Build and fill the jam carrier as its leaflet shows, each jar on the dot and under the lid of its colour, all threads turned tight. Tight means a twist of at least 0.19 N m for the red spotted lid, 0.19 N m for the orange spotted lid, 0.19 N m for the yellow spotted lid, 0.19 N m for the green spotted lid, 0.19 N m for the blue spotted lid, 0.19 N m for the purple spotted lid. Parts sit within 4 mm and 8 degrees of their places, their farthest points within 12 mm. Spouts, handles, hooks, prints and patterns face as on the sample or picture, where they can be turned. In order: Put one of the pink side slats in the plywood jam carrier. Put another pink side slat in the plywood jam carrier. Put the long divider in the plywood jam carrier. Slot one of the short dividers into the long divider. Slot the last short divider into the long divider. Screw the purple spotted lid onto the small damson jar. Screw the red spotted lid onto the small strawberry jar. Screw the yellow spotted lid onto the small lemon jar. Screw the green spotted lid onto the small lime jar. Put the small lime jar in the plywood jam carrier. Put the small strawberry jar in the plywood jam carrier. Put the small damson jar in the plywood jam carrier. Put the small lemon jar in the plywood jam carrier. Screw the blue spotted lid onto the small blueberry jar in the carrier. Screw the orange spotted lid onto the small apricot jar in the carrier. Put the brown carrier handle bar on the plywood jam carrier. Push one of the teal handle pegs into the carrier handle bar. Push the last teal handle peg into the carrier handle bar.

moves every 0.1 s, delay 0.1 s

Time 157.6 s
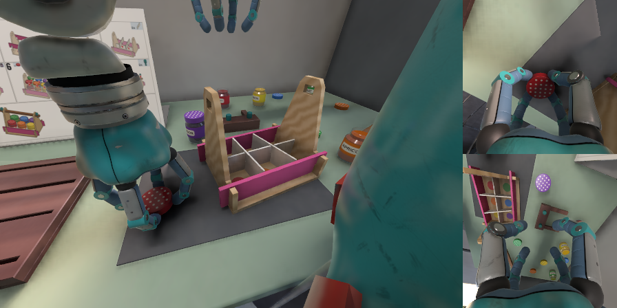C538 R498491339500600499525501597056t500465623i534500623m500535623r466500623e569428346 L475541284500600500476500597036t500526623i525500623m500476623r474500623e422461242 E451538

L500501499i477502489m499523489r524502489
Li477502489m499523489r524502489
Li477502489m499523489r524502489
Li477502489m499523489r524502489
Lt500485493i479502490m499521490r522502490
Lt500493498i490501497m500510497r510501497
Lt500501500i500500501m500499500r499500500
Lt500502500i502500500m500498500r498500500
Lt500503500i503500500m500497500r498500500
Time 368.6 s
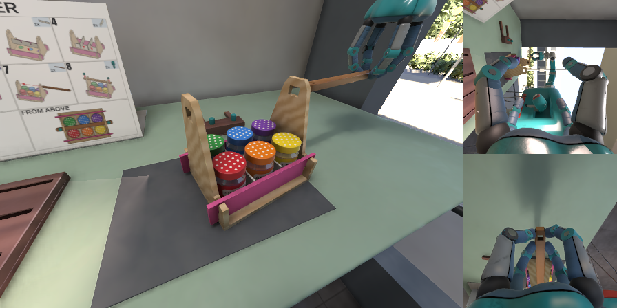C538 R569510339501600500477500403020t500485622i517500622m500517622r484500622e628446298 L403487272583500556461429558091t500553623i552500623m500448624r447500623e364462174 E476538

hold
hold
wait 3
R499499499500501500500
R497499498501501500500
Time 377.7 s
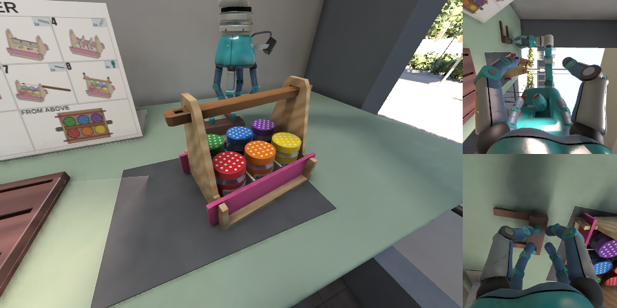C538 R503527342500600500476500403028t500479623i520500623m500520623r479500624e574467330 L403487272583500556461429558091t500553623i552500623m500448624r447500623e364462174 E476538

hold
hold
R500500500
R500502500
R499506501
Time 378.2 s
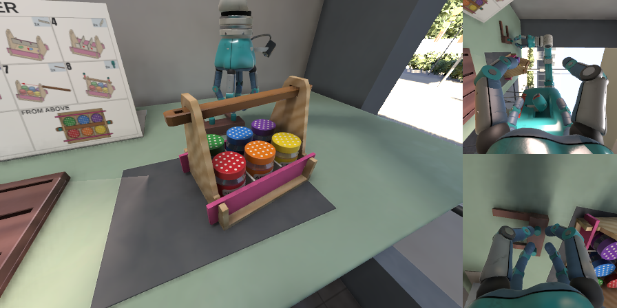C538 R503528342500600500476500403028t500479623i520500623m500521623r479500624e574467330 L403487272583500556461429558091t500553623i552500623m500448624r447500623e364462174 E476538

R498509501
R499510500e498503500
R499510500t500503501i495500500m500497501r505500500
R500508500t500504501m500496501r506500500
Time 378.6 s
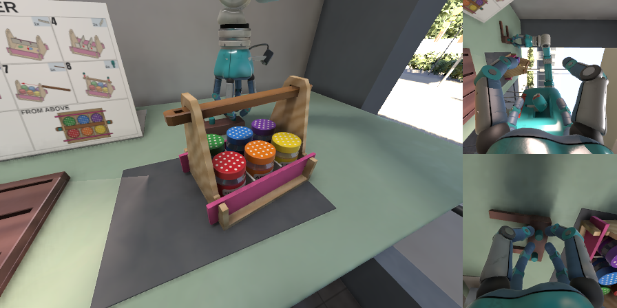C538 R502532343500600500476500403028t500479623i520500623m500520623r480500624e573469330 L403487272583500556460429558091t500553623i552500623m500448624r447500623e364461174 E476538

R500505499t500505500i494500499m500495500r506500499
Rt500506499i494500499m500494499r507500499
R500499500t500506500i495500500m500494500r506500500
Rt500505500i495500500m500495500r505500500
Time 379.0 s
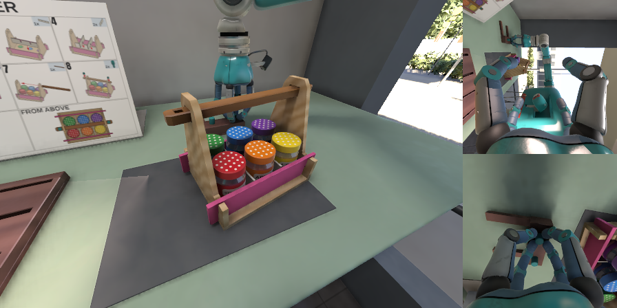C538 R502534343500600500476500403016t500486623i513500623m500515623r487500623e572470330 L403487272583500556461429558091t500553623i552500623m500448624r447500623e364461174 E476538

Rt500505500i501500500m500495500r500500499
Rt500502499i498500499m500498499r503500499
Rt500514491i479500487m500480487r522500487
Rt500526480i464500470m500465470r537500470
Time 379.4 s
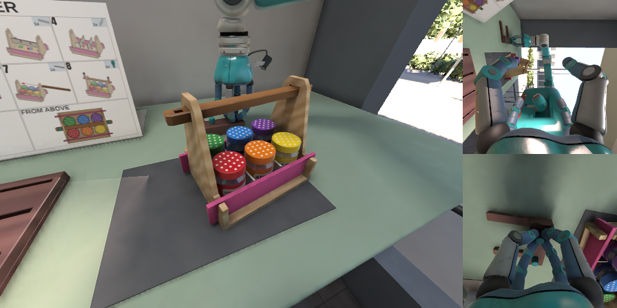C538 R502534343500600500476500403011t500488624i512500623m500512624r488500624e572470330 L403487272583500556461429558091t500553623i552500623m500448624r447500623e364461174 E476538

R501498499t500532472i458500456m500459457r542500455
R501492499
R501483499t500530474r541500456
R503468496i460500457
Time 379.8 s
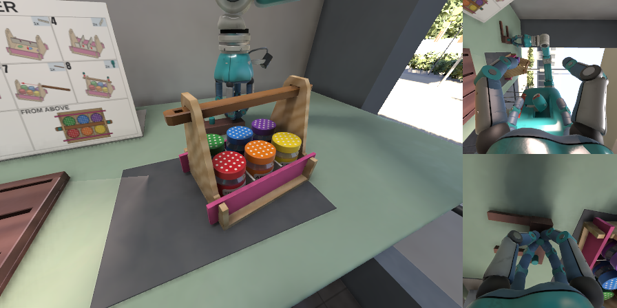C538 R502532343500600500476500403007t500490622i510500622m500511622r490500623e572470330 L403487272583500556460429558091t500553623i552500623m500448624r447500623e364461174 E476538

R506456492
R513447485
R520445478
R525448471
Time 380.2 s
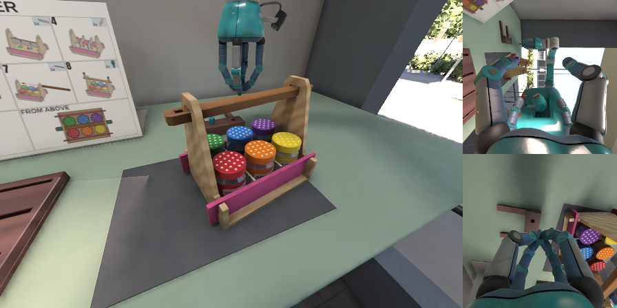C538 R508510337500600500476500403007t500490622i510500622m500511622r490500623e580457329 L403487272583500556460429558091t500553623i552500623m500448624r447500623e364461174 E476538

R529453466
R533462462
R534474460
R530491465
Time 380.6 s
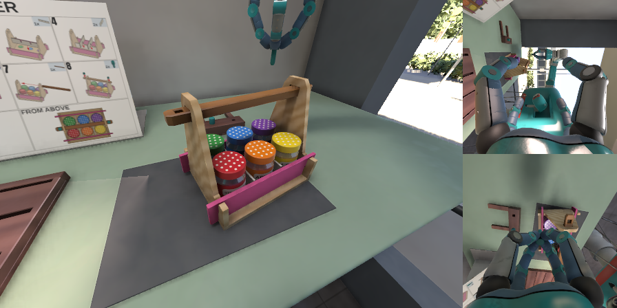C538 R520495323500600501476501403007t500490622i510500622m500511622r490500623e590450326 L403487272583500556461429558091t500553623i552500623m500448624r447500623e364462174 E476538

R523504473
R513511485e513501495
R505511495e505501498
R501507499
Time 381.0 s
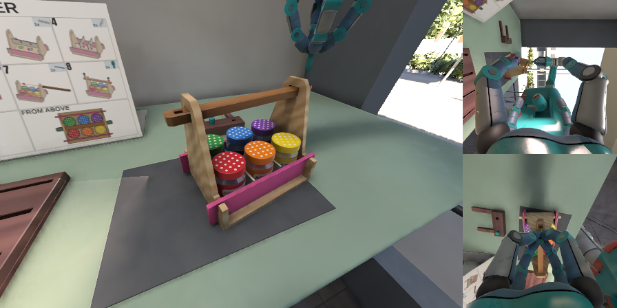C538 R528498313500600501476501403007t500490622i510500622m500511622r490500623e599448321 L403487272583500556461429558091t500553623i552500623m500448624r447500623e364462174 E476538

hold
hold
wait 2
R499499499500500501500
R499500499
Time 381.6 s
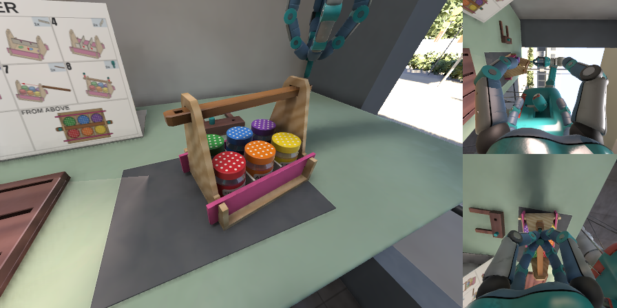C538 R528499313500600500476500403007t500490622i510500622m500511622r490500623e599448321 L403487272583500556461429558091t500553623i552500623m500448624r447500623e364462174 E476538

R500502499
R500504499
R499506499
R499506499
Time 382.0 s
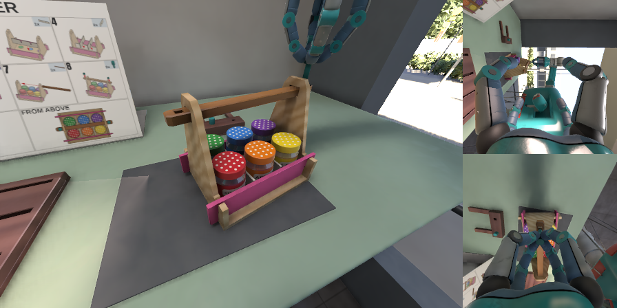C538 R528500313499600500476500403007t500490622i510500622m500511622r490500623e599449322 L403487272583500556461429558091t500553623i552500623m500448624r447500623e364462174 E476538

R500506499
R500506499
R500507498
R500509498
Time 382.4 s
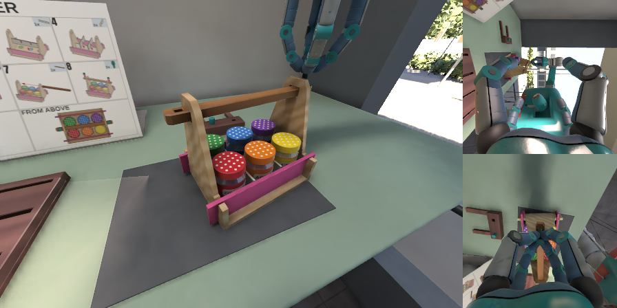C538 R527503313499600500476500403007t500491622i510500622m500511622r490500623e599450322 L403487272583500556461429558091t500553623i552500623m500448624r447500623e364462174 E476538

R500509499
R500508499i460500459r541500457
hold
hold
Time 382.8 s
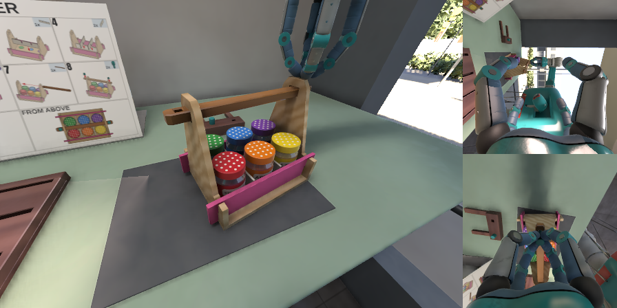C538 R527505313499600501476501403007t500491622i510500622m500510622r490500622e599451322 L403487272583500556461429558091t500553623i552500623m500448624r447500623e364462175 E476538

hold
R500502499t500517489i475500483m500475483r526500482
R500499500t500500499i499500500m500499500r501500500
R499499500t500499500i501500500m500501500r499500500
Rt500498500i502500500m500502500r498500500
Rt500497499i502500499m500503499r497500499
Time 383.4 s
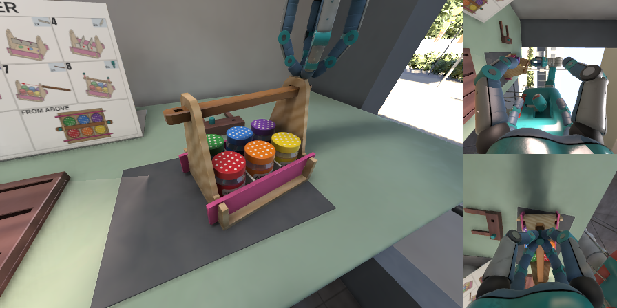C538 R527504313500600500476500403010t500488623i512500623m500512623r489500623e599451322 L403487272583500556461429558091t500553623i552500623m500448624r447500623e364462174 E476538

R500499499r497500500
R500496499i501500499m500503500r497500500
R500492499t500500501m500501500r497500500
R500488499t500500501i502500501m500501501r497500501
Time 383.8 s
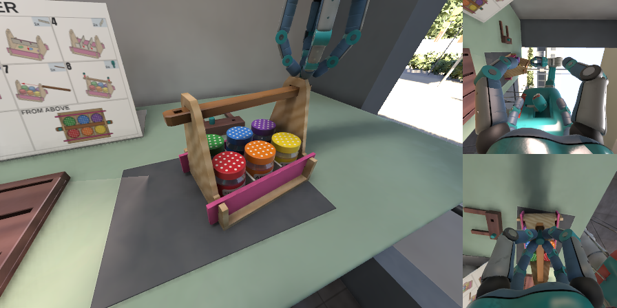C538 R527503313499600500476500403016t500485622i514500622m500515622r486500622e599450322 L403487272583500556461429558091t500553623i552500623m500448624r447500623e364461174 E476538

R500487499t500499501m500501501
R500491499
Rt500498500m500501500
Ri501500500
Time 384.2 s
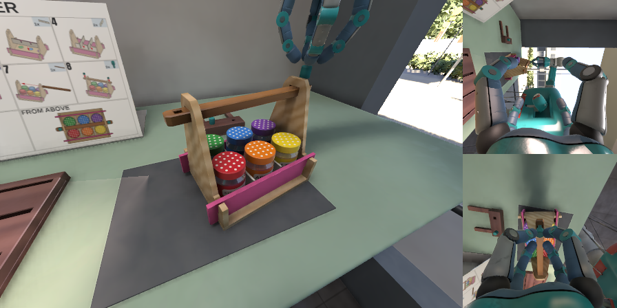C538 R527500313499600500476500403018t500485623i516500623m500516623r484500623e599449322 L403487272583500556461429558091t500553623i552500623m500448624r447500623e364461174 E476538

Rt500504500i496500500m500496500r505500500
Ri495500500
Rm500495500r506500499
R501498500t500504500i495500500m500495500r506500499
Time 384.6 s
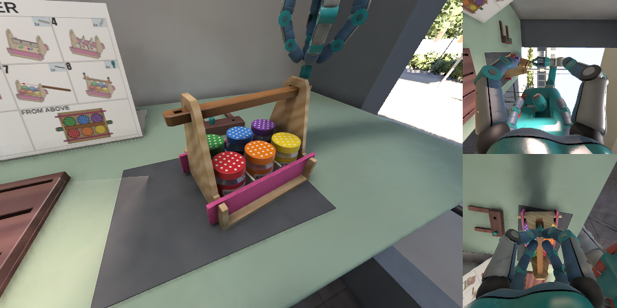C538 R527500313499600500476500403013t500487623i513500623m500513623r487500624e599449322 L403487272583500556461429558091t500553623i552500623m500448624r447500623e364462174 E476538

Rt500504500i495500500m500495500r505500500
Rt500504500i495500500m500495500r505500500
R500499499t500504500i494500500m500495500r505500500
Rt500505500i494500500m500494500r505500500
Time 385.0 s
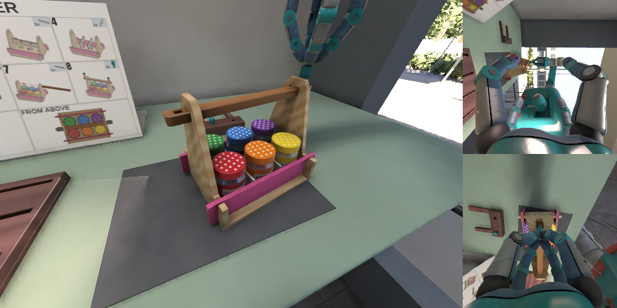C538 R527499313499600500476500403004t500491623i508500624m500509624r492500624e599449322 L403487272583500556461429558091t500553623i552500623m500448624r447500623e364462174 E476538

Rt500505500m500494499r505500499
Rt500504498i493500497m500493497r507500497
Rt500507497i490500495m500490495r510500495
R500500500m500490495
R500502500
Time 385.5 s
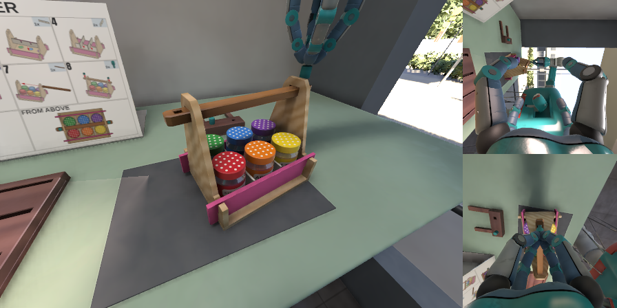C538 R527499313499600500476500403001t500493624i507500625m500507625r493500625e599449322 L403487272583500556461429558091t500553623i552500623m500448624r447500623e364462174 E476538

R501505499
R501507499
R501510499
R501513499t500506496
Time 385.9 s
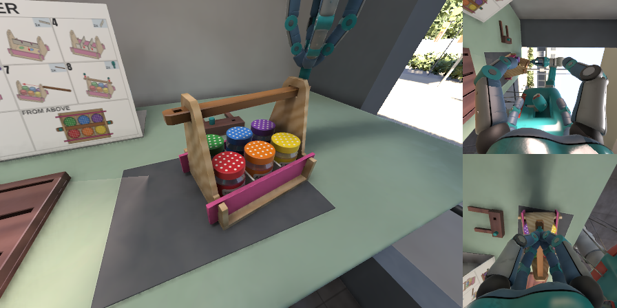C538 R527501313499600501476501403001t500493625i506500624m500507625r493500625e599449322 L403487272583500556461429558091t500553623i552500623m500448624r447500623e364462175 E476538

R501515499i491500497r510500496
R502514499t500508495i485500493m500487492r514500493
R502512500t500510494i483500492m500485491r516500492
R502514499t500511494i482500491m500484491r518500491
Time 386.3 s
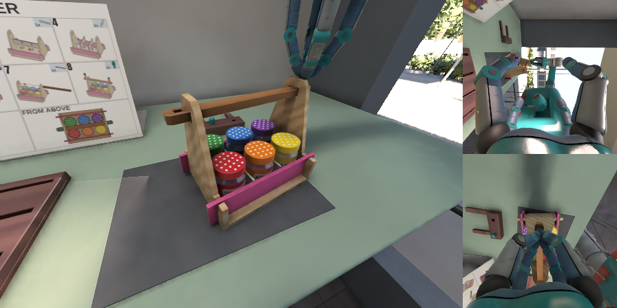C538 R527503313499600501476501403000t500493624i507500625m500507624r493500625e599451322 L403487272583500556461429558091t500553623i552500623m500448624r447500623e364462175 E476538

Rt500511494i481500490m500483490r519500490
Rt500512493i480500489m500482489r520500488
Rt500513493i478500488m500481488r522500487
Rt500513492i477500487m500480487r523500486
Rt500514491i476500485m500478486r524500485
Rt500508496i485500493m500487493r516500492
R502513499t500504498i490500496m500492496r510500495
R500507500t500504497
R498500500i491500496m500492495
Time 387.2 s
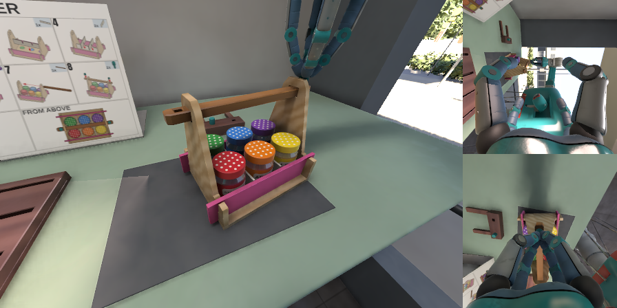C538 R527503313499600501476501403000t500493624i506500626m500507625r493500626e599451322 L403487272583500556460429558091t500553623i552500623m500448624r447500623e364462175 E476538

R491493503m500492495
R483488508t500505497m500492495
R472496516t500500498i497500497m500498497r504500497
R462510523t500492499i507500497m500507498r493500498
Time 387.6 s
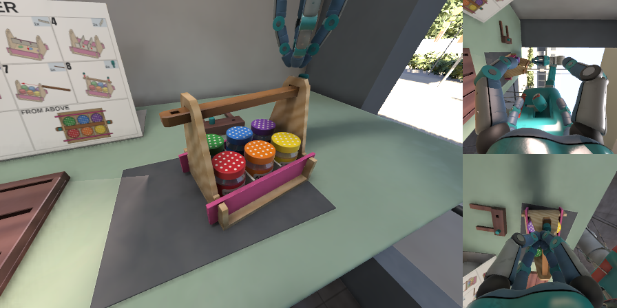C538 R520501317499600500476500403002t500492623i507500626m500507624r493500625e592451325 L403487272583500556461429558091t500553623i552500623m500448624r447500623e364461174 E476538

R456522528t500487499i514500497m500514499r486500498
R455529530i514500499
R457533529i510500500e457519507
R461534527e459519504
